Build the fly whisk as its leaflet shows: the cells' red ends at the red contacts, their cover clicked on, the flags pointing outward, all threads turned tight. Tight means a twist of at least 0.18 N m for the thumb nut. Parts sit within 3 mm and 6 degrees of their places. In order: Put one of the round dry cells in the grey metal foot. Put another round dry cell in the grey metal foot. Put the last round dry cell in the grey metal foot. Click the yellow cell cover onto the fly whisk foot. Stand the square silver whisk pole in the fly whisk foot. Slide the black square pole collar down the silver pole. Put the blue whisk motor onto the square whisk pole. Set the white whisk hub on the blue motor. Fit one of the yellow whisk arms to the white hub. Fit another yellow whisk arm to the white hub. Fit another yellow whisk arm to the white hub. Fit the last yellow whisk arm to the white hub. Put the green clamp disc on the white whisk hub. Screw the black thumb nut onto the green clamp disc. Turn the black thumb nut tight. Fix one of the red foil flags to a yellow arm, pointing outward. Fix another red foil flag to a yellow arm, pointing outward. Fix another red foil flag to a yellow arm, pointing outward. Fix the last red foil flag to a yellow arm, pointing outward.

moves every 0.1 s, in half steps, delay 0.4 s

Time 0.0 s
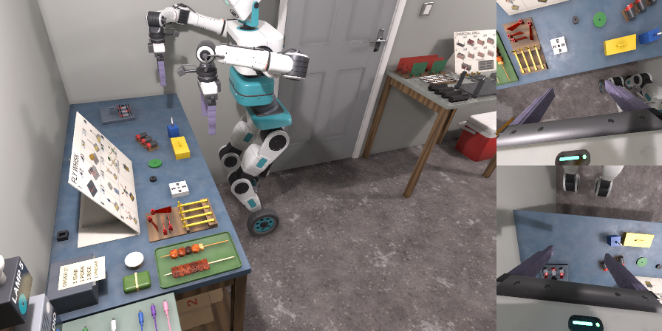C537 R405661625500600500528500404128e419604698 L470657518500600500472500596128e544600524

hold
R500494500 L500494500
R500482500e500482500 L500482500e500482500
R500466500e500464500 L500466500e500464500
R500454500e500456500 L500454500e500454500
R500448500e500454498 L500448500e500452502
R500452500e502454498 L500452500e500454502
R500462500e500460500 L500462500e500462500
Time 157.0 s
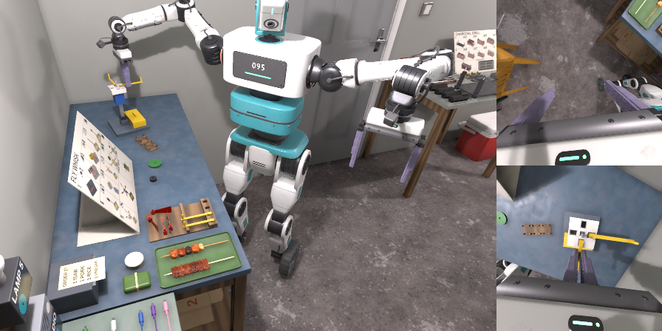C537 R367665613500600500444500583007e435587644 L596638431500600500411500545128e643581489

hold
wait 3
R500476500
R503454496
R511446486
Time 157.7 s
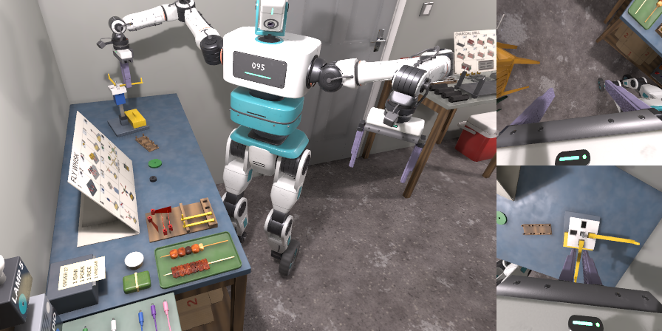C537 R367666613500600500444500583017e435587644 L596638431500600500411500545128e643581489

R519454469500502500503e504490499
R536480443e504496501
R550508419500504498500e498496498
R556520410e491498494
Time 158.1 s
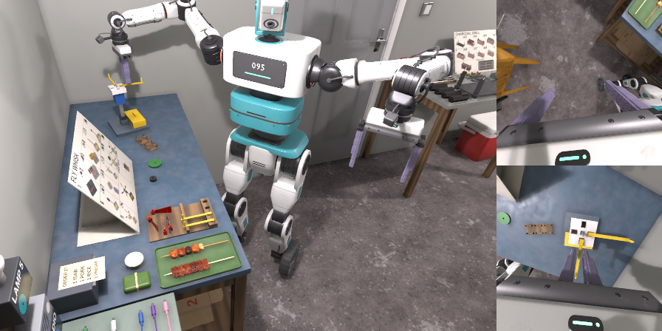C537 R368658612500600500443500583017e436584644 L596638431500600500411500545128e643581489

R556524410498504500500
R555524412498504500500
R556524410498504500500
R556524408498504500500
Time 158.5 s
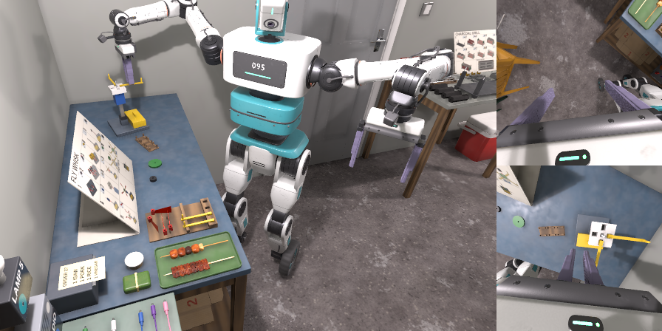C537 R378657596500600501446499584020e436584643 L596638431500600500411500545128e643581489

R554524410498504498500e452512474
R553526412498506498500e441522464
R555526412e436530457
R556524410500504500500
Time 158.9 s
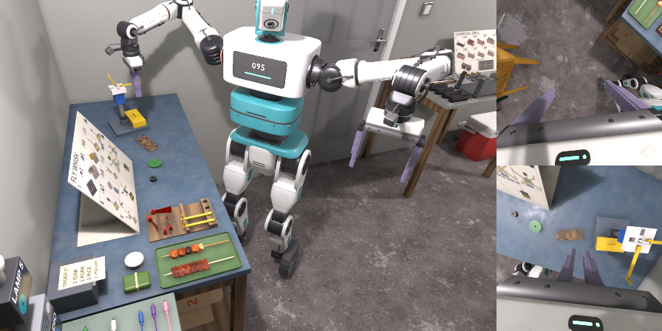C537 R391662576499600500448499586020e430583639 L596638431500600500411500545128e643581489

R556522410500504500500
R555524412498504500500
R555526412498506500500
R556524410
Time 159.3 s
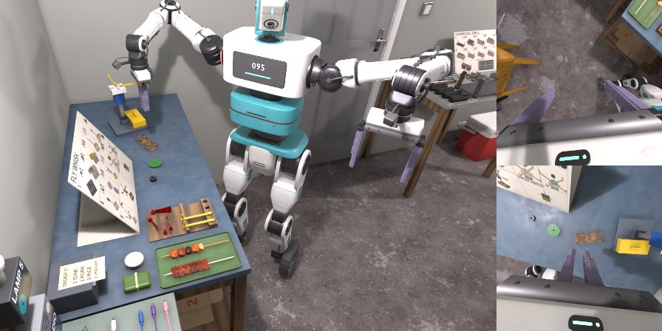C537 R403668556500600501451499587020e415590629 L596638431500600500411500545128e643581489

R554524410500504500500
R556524410500504500500
R556524410498504500500e479578381
R556524410498504500500
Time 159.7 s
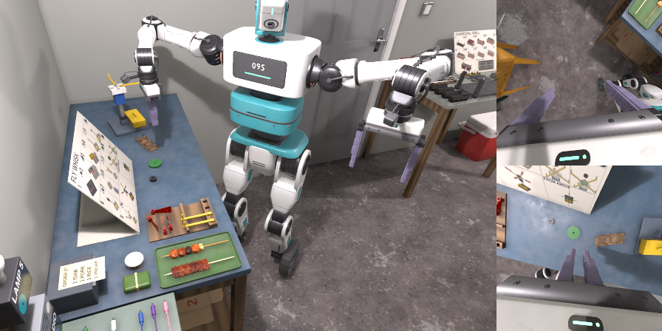C537 R416673537500600500454500589020e400606610 L596638431500600500411500545128e643581489

R558524410500504500500
R558526410500504500500
R556524410498504500500e518522393
R555524412498504500500e525512397
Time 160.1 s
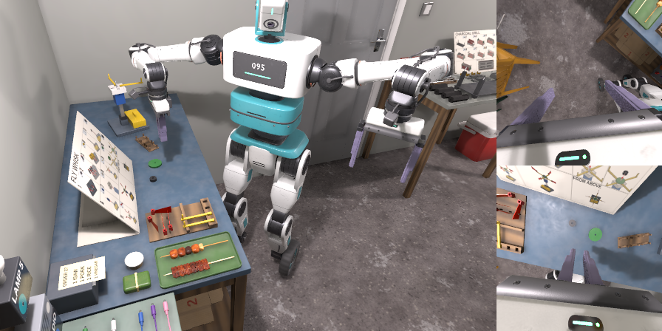C537 R428678517500600500457500590020e395624583 L596638431500600500411500545128e643581489

R556524410498504500500e531506400
R558524410498504500500e534500406
R556522410498504500500e541504414
R556524410
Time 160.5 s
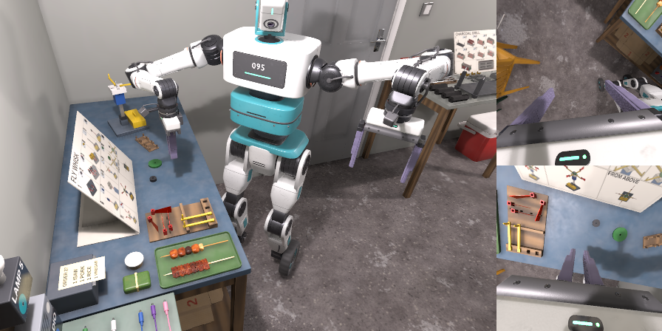C537 R441684497500600501460499592020e400632558 L596638431500600500411500545128e643581489

R556524410498504500500
R555526414
R550528417496504499500
R545530426
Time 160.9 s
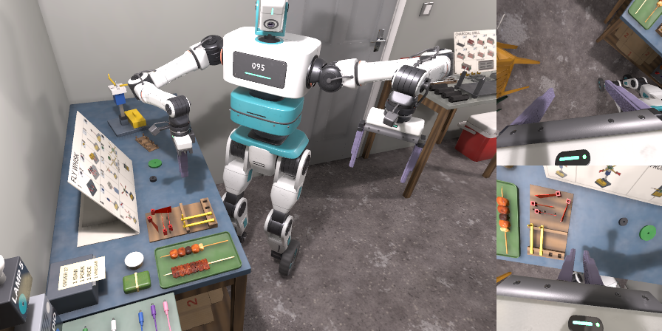C537 R454689477500600501462499593020e410633537 L596638431500600500411500545128e643581489

R537534439498502500500
R523542461
R511542482
R503526494
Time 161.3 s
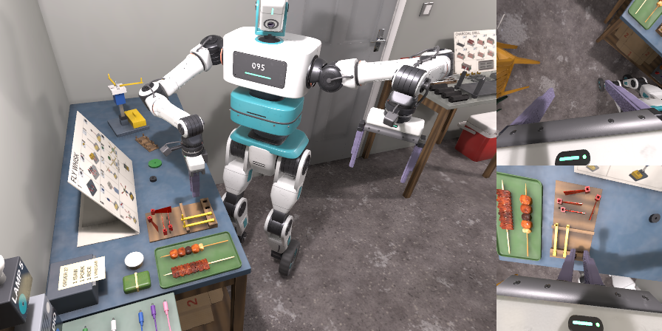C537 R464695462499600501465499594020e421634525 L596638431500600500411500545128e643581489

R500508498
hold
hold
hold
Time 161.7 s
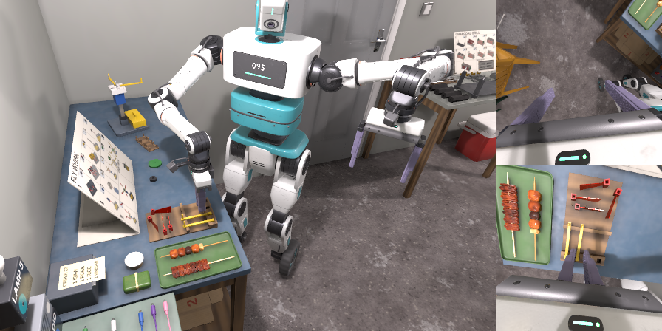C537 R469703454499600501466499594020e430637518 L596638431500600500411500545128e643581489

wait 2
R500518500500502498500
R500534500
R500540500
R500536498498500500500
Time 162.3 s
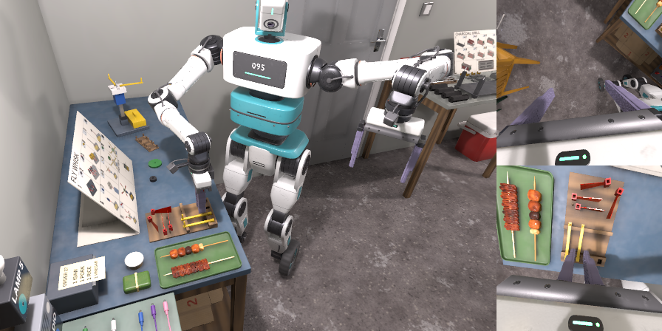C537 R469703454500600500466500594020e430637519 L596638431500600500411500545128e643581489

R500526500
R500514500
R498506500
R500502500
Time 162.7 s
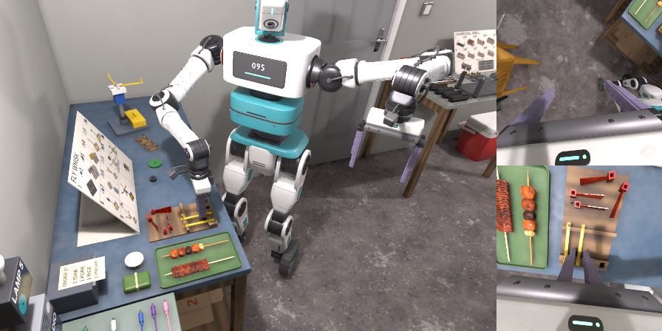C537 R469711454501600500467500594020e431640520 L596638431500600500411500545128e643581489

hold
R500500500500500500480
hold
hold
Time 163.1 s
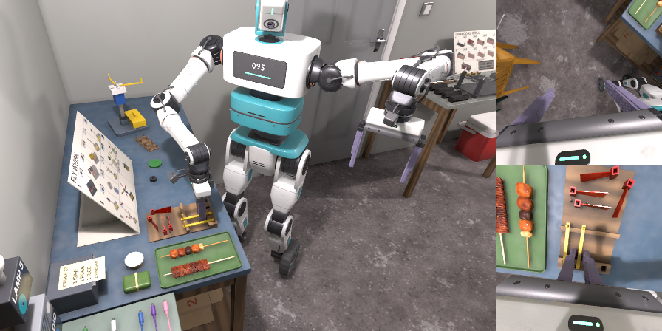C537 R468713454501600500467501594020e432641520 L596638431500600500411500545128e643581489

hold
hold
hold
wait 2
R500478500
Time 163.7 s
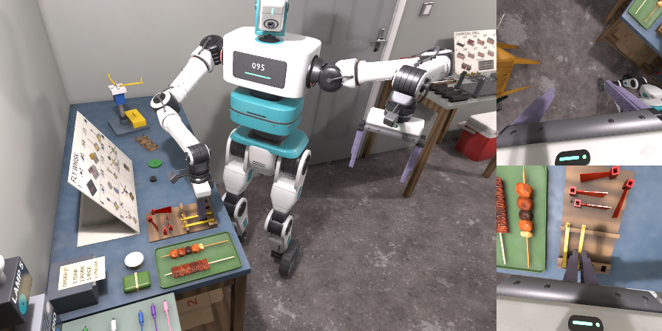C537 R468713454501600500467501594007e432641520 L596638431500600500411500545128e643581489

R500456502
R492446511
R482448523
R467454539502498500500
R452462555502496500500
R444468570
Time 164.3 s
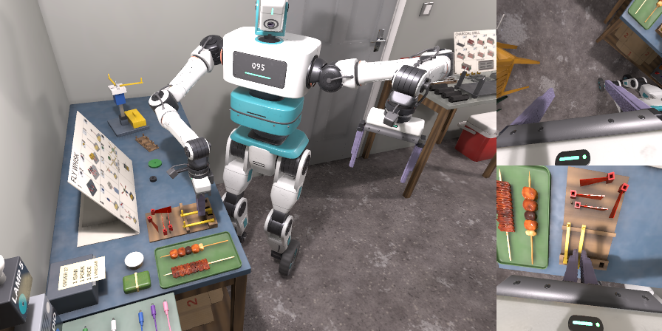C537 R468705455500600499467501594007e429638520 L596638430500600500411500545128e643581489

R439472577502496500500
R436474579
R437472577502496498500
R436472579502496498500
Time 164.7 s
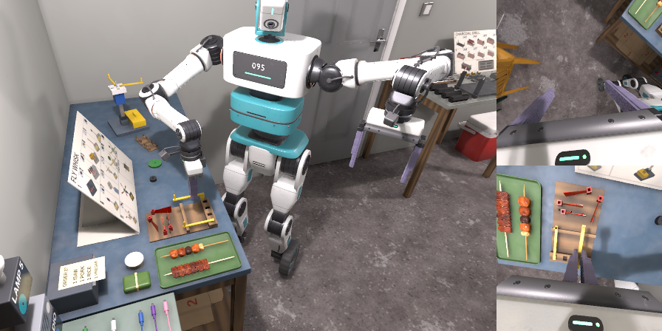C537 R458696466500600499465501594007e417635530 L596638430500600500411500545128e643581489

R434474578502496500500
R436474579502496500500
R436474579502496500500
R436474579502496500500
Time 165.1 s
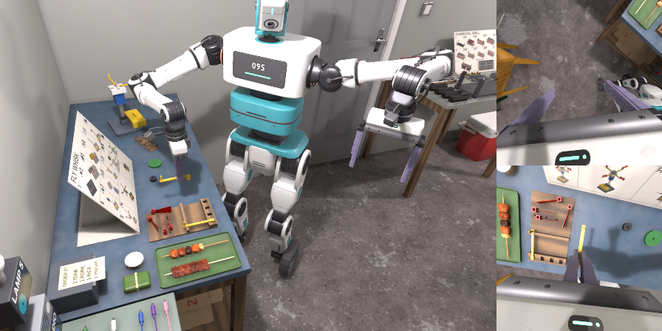C537 R444690484501600499462501592007e404632547 L596638430500600500411500545128e643581489

R435472576500496500500
R435472576500496500500
R436474579502496500500
R436474579502496500500
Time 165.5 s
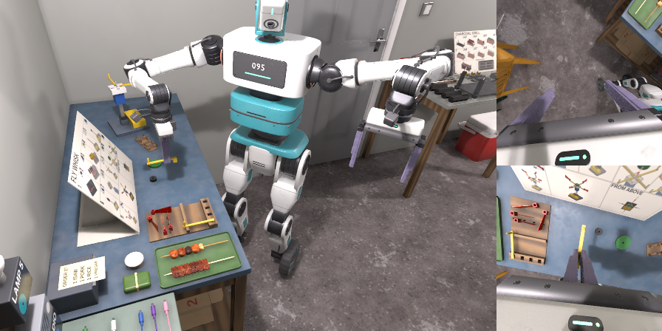C537 R431685499500600499459501591007e397628563 L596638431500600500411500545128e643581489

R436472579502496500500
R436472579502496500500
R437472577500496500500
R436474579500496500500
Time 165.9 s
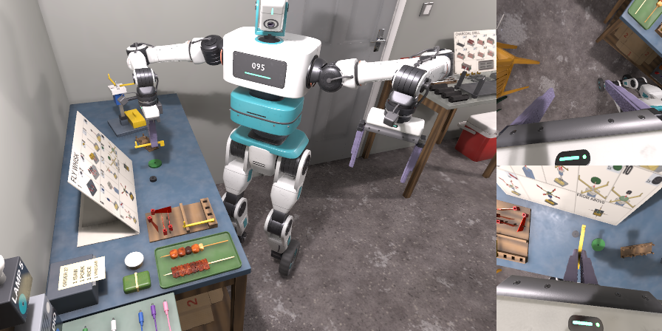C537 R414678518500600499456501590007e395617591 L596638431500600500411500545128e643581489

R436472579502496500500
R435472576
R435472576502496500500e537468555
R436474579e538476551
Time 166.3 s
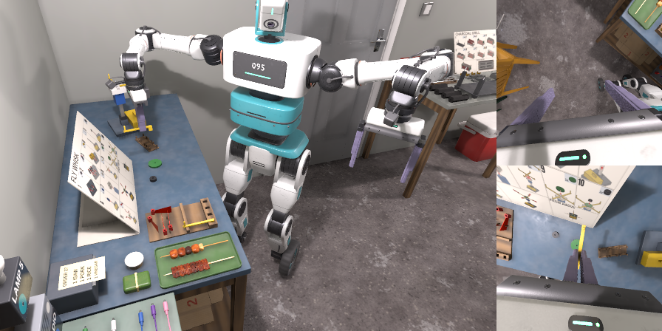C537 R400672535500600499453501588007e400606611 L596638431500600500411500545128e643581489

R436472579500496500500e536480542
R436472579500496500500e531482534
R434474578502496500500e526486527
R434474578502496500500e521488520
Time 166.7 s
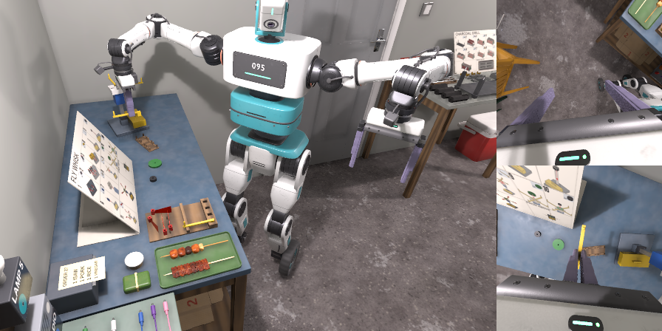C537 R385665552500600500451500587007e409598624 L596638431500600500411500545128e643582489

R436472579502496502500e516492515
R436472579502496502500e511496510
R437474577500496502500
R437476575500496500500
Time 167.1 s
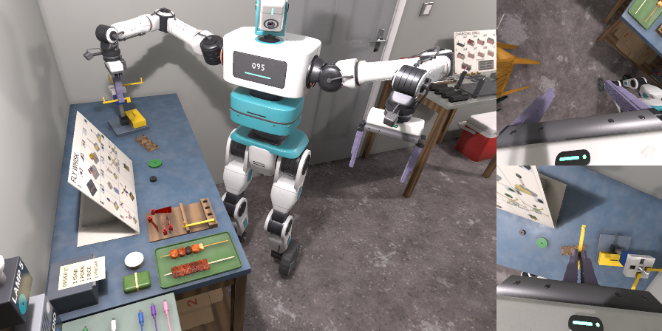C537 R373660568501600500449501586007e414595629 L596638431500600500411500545128e643581489

R439478573502496500500
R446492566
R454508555502496502500
R472524534
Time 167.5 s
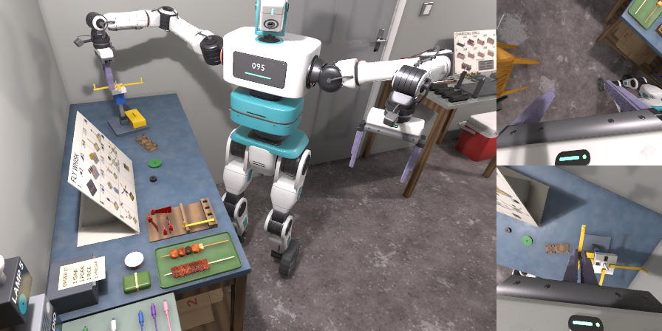C537 R357653587501600499446501584007e416594632 L596638431500600500411500545128e643581489

R488534512
R498524502
R500508498
hold
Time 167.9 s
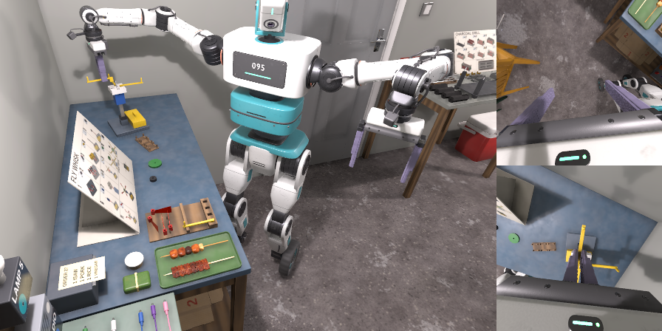C537 R347655599501600500444501583007e414594630 L596638431500600500411500545128e643581489

hold
hold
hold
hold
R500506500498500502500
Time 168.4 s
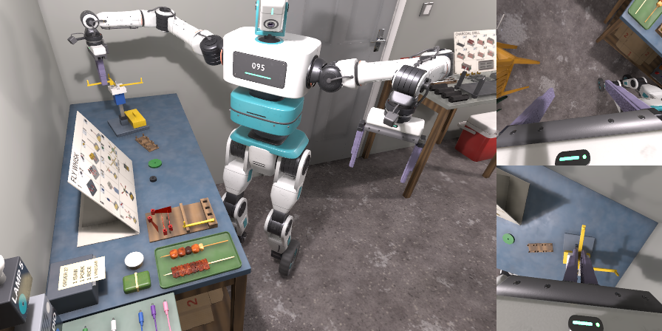C537 R347658599500600500444500583007e415594630 L596638431500600500411500545128e643581489

R498512500495500505500
R498516502
R500518500
R500520498e500510502
R500518500
R500518500
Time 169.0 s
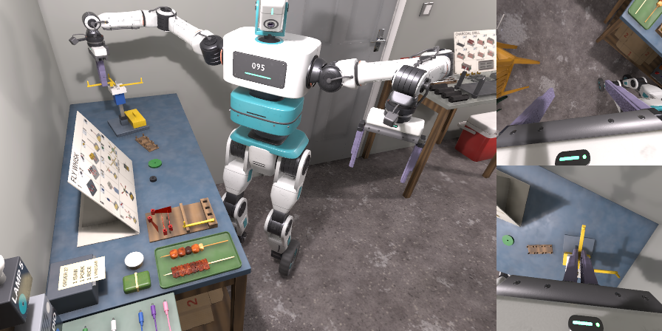C537 R346660599498600498444501583007e416594631 L596638431500600500411500545128e643581489

R500516500
hold
hold
hold
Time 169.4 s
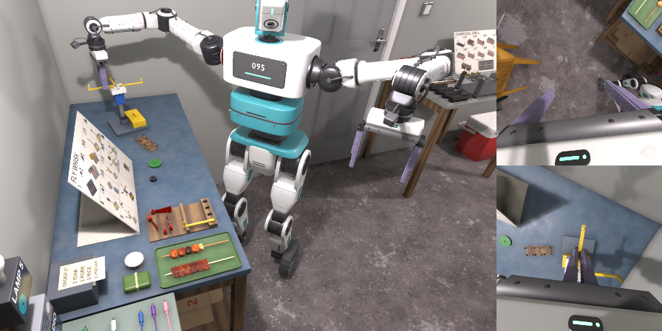C537 R346664599498600498444501583007e416596632 L596638431500600500411500545128e643581489

R500504500500500500510
hold
hold
hold
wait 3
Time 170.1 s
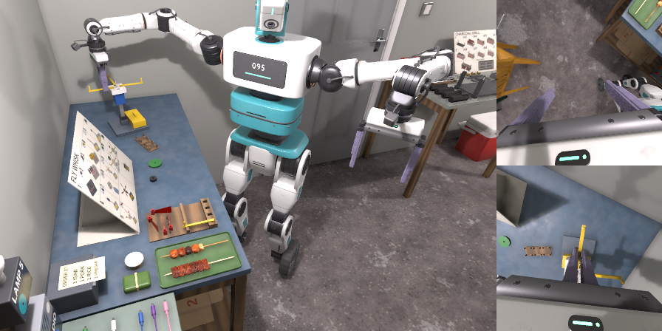C537 R346665598498600498444501583007e416596631 L596638430500600500411500545128e643581489

hold
R500498502
hold
hold
hold
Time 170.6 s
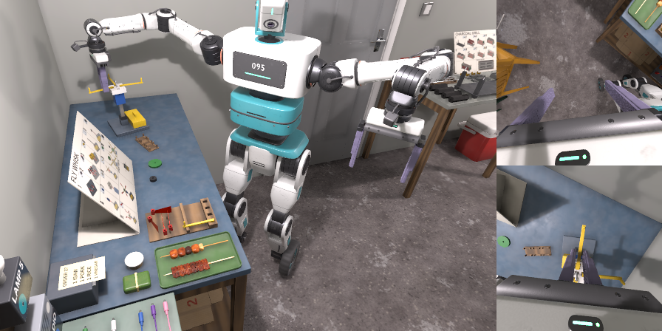C537 R346666599498600498444501583017e416596631 L596638431500600500411500545128e643581489

R500478500
R503454496
R511446486
R523454469500502500503
R543480446
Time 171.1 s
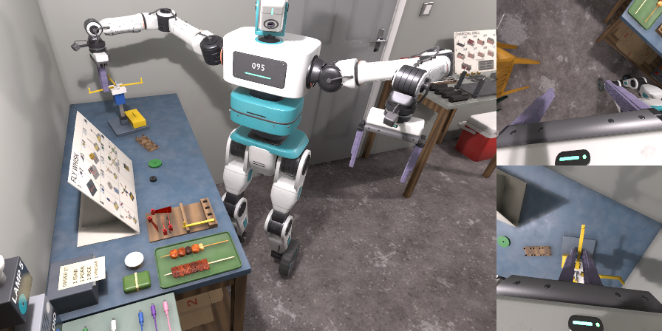C537 R346665599498600498444501583017e416596632 L596638431500600500411500545128e643581489

R559506429500504500500
R564520419e503504505
R566524418500504498500e494510497
R564524417500504498500
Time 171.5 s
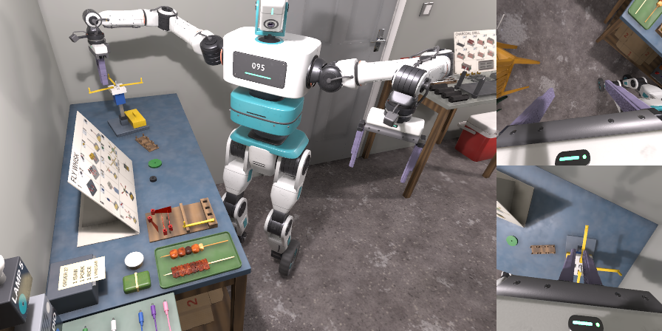C537 R350654594498600498445501583017e417593632 L596638431500600500411500545128e643581489

R564524417498504498500
R564522419498504498500
R564522419
R564524419500504500500
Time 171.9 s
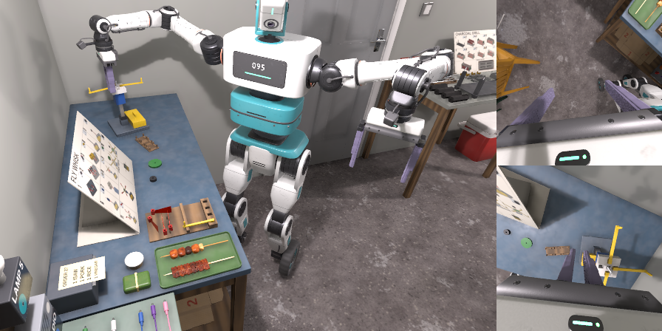C537 R365659576498600499447500585020e417594632 L596638431500600500411500545128e643581489

R566524420
R566522420498504498500
R564522417498504498500
R564524417500504498500
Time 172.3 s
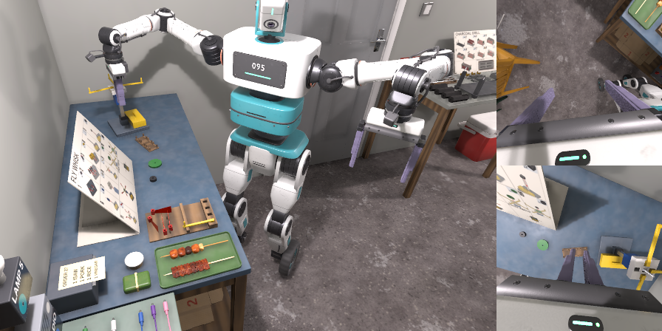C537 R377663561498600499449500586020e413595628 L596638431500600500411500545128e642581489

R564524419500504498500
R564522419498504500500
R564522419498504500500e468542412
R564524419500504500500e475546407
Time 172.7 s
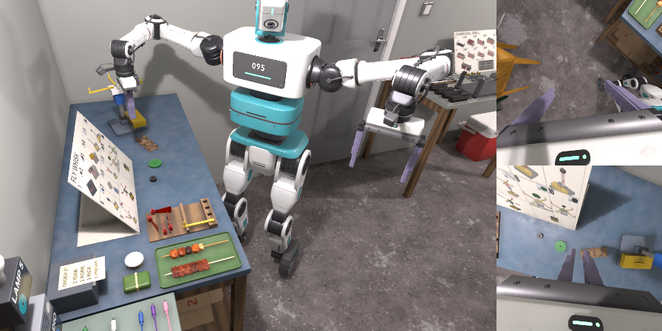C537 R394669541498600499452500588020e402604614 L596638431500600500411500545128e642581489

R564522417500504500500e482546400
R566524420500504498500
R564522419
R564522419500504500500
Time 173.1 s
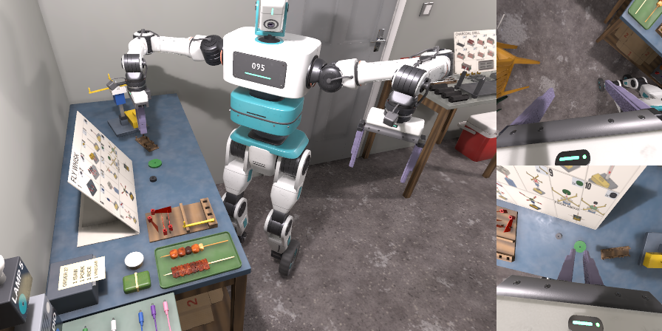C537 R408674523498600499454500589020e395614594 L596638431500600500411500545128e643581489

R564522419
R564524419498504500500
R564522419498504500500
R566522420498504498500
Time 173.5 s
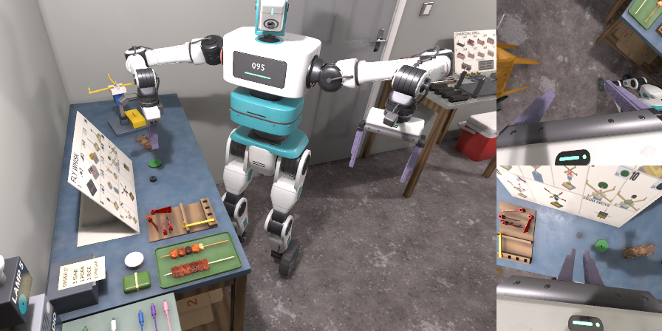C537 R423679505499600500457500590020e395624570 L596638431500600500411500545128e643581489

R564522417498504498500
R564524417498504500500
R566522420
R564522419500502500500
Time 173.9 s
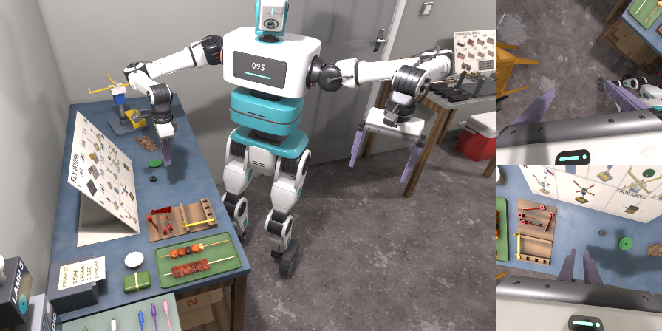C537 R438684487499600500460499592020e403630549 L596638431500600500411500545128e643581489

R562522419498504500500
R562524421498504500500
R559526425498504500500
R554530434
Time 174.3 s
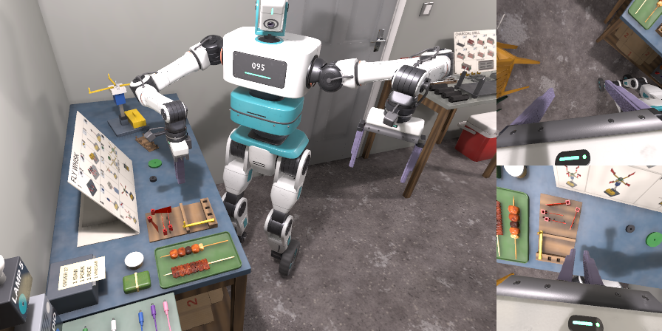C537 R453689469500600501462499593020e416633530 L596638431500600500411500545128e643581489

R541534446498502500500
R526540466
R511540484
R503526494
